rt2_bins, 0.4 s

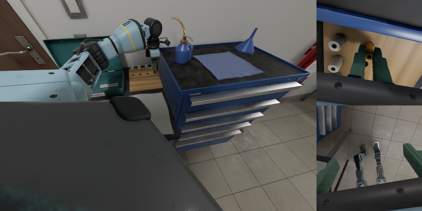R 499 -118 346, 1 0 -100, 0 -100 0, 110. L 513 577 52, 1 0 -100, -42 -91 -1, 13. Base. Head 54 49. Camera 177 63 394, 38 54 -75, 81 -58 0

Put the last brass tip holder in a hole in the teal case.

0 128 128 128 128 128 128 0 128 128 141 128 128 128 233 128 128 128 128 128
